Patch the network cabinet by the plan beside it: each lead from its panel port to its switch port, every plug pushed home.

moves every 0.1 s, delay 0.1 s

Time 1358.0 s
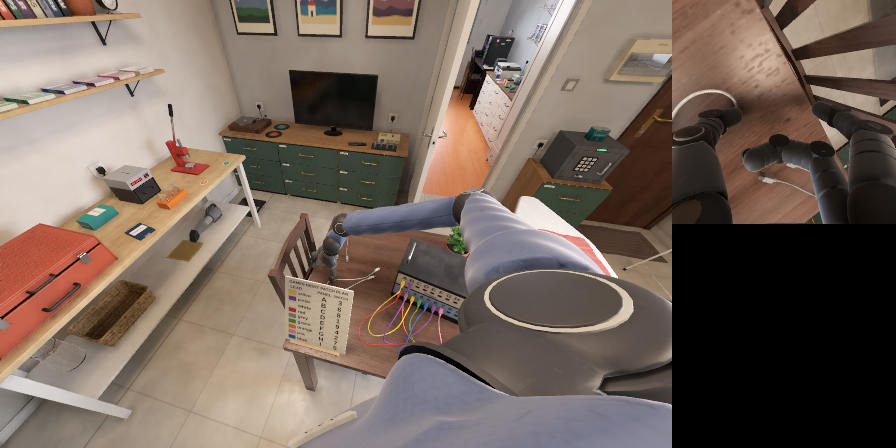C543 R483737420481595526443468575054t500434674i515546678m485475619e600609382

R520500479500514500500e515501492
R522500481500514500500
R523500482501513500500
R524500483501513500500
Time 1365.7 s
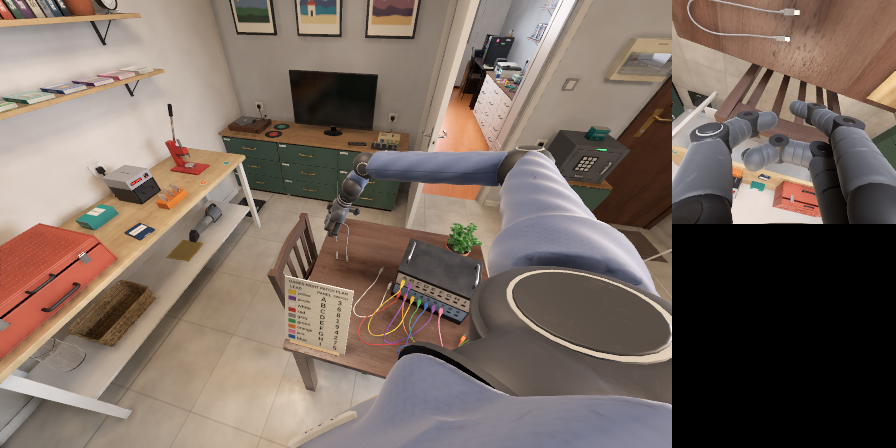C543 R487682438462592512508516402000t500480669i515516679m485475619e616578384

R485486513509474500500
R485487512508479500500e488494508
R486488511506485500500
R489489508504490500500
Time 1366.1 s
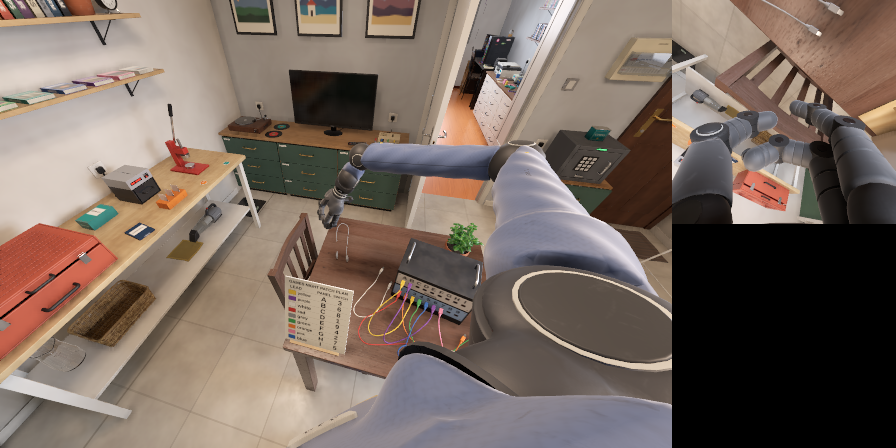C543 R481678444459591509538526411000t500480669i515516679m485475619e610575387

R494493504503494500500
R498496501
hold
hold
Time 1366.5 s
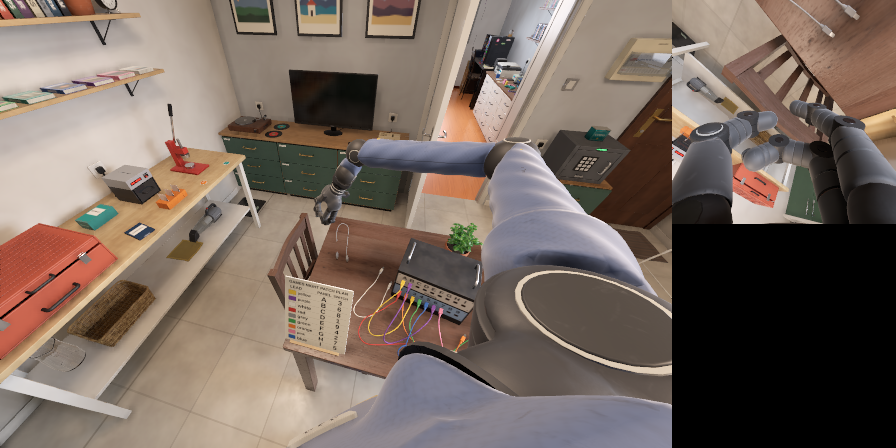C543 R480676446458590509543528414000t500480669i515516679m485475619e609575388

hold
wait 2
B499504494
B497511482
B494520469
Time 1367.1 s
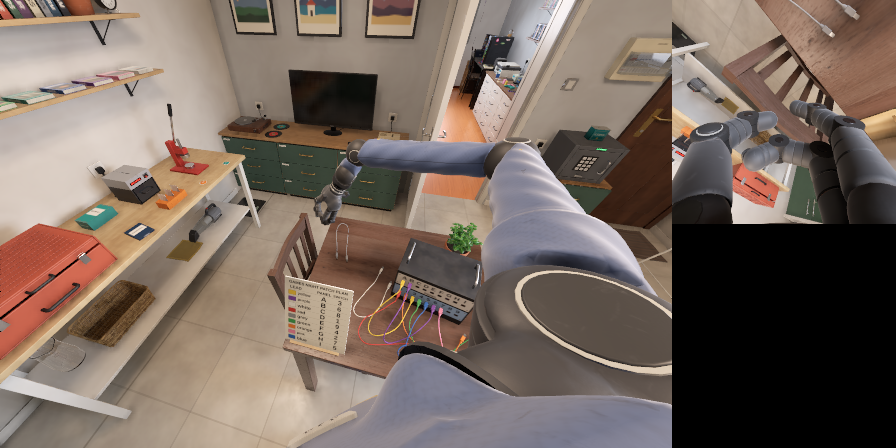C544 R479677445458590509543528414000t500480669i515516679m485475619e610575385

B492527457
B491534446
B489540436
B488544429
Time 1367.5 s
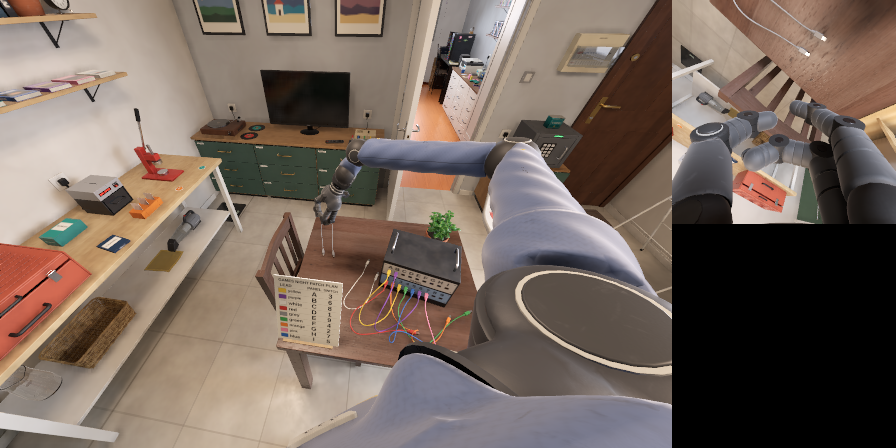C544 R479676445458590509543528414000t500480669i515516679m485475619e612575383

B488547424
B487549422
B487549422
B487548424
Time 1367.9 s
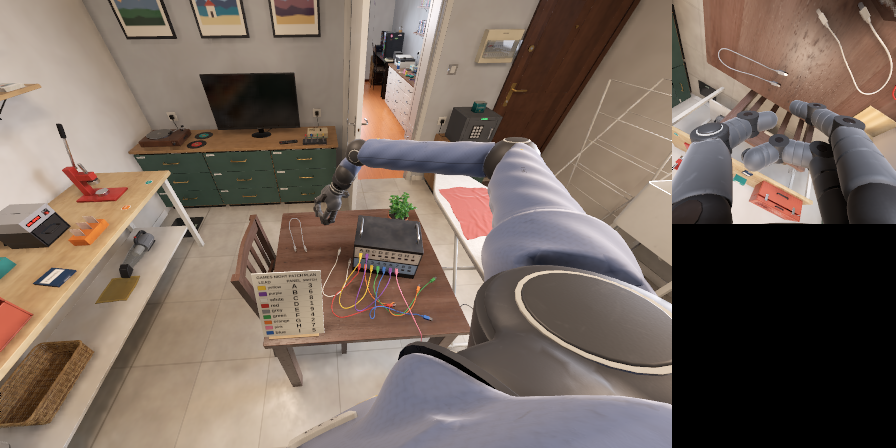C543 R479676445458590509543528414000t500480669i515516679m485475619e612575383

B488545428
B489540436
B490535445
B492528455
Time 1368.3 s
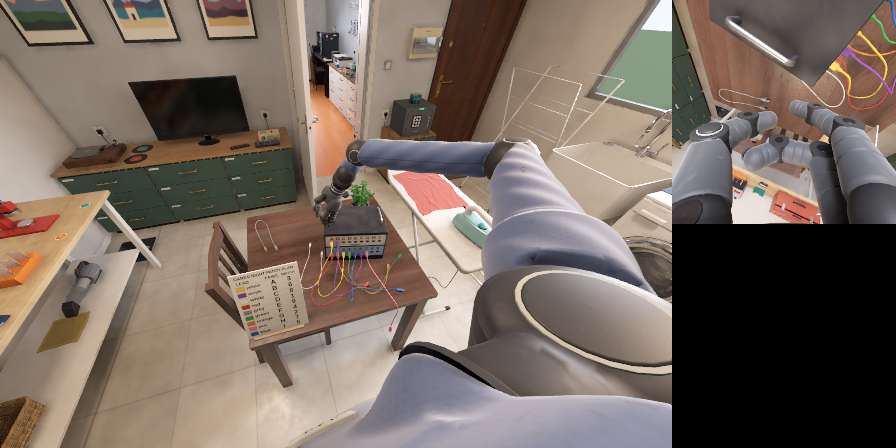C543 R479676446458590509542528414000t500480669i515516679m485475619e611575386

B494520468
B497511481
R500499499
hold
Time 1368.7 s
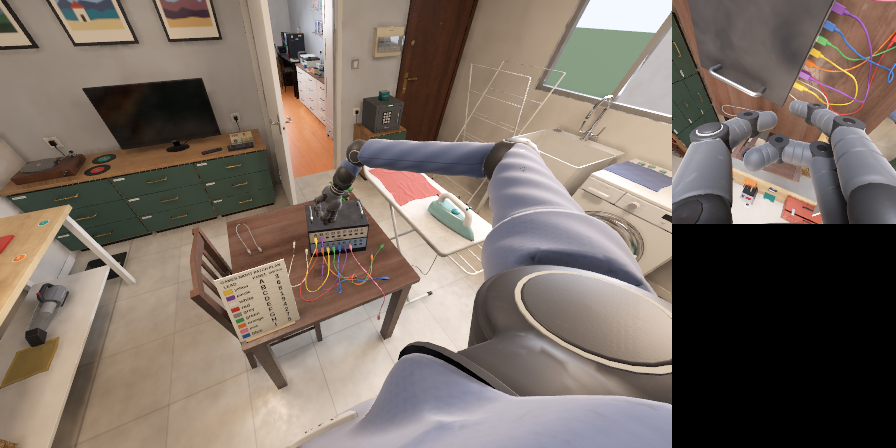C543 R480676447458590509542528414000t500480669i515516679m485475619e610575389

hold
hold
hold
R494479489 B500500500
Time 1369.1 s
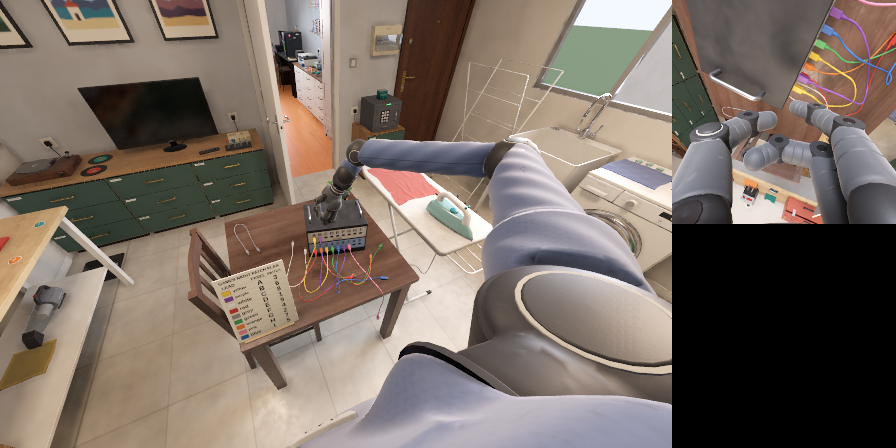C544 R479676445458590509542528414000t500480669i515516679m485475619e609575388

R487463482502499499500
R474462477508497495500
R461474475515495491500
R455496481519494487500
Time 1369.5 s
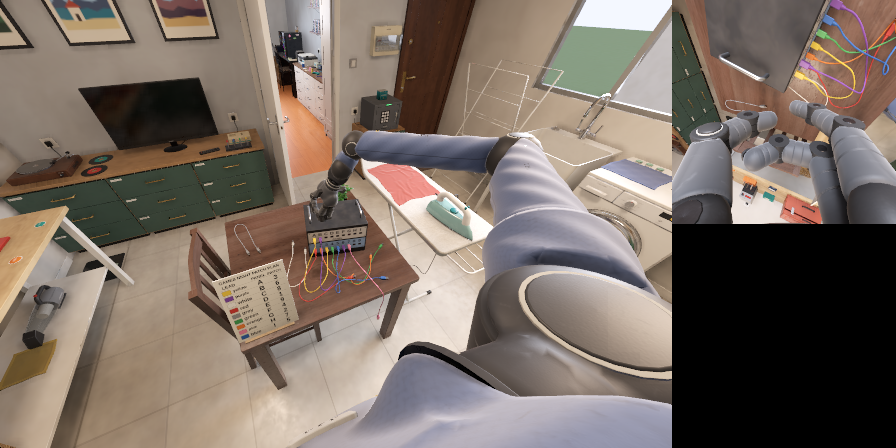C543 R472664439461591515546533418000t500480669i515516679m485475619e604572391

R456515491521493484500e440506524
R461531501521493483500e433510522
R465538507520493483500
R468542509519493482500
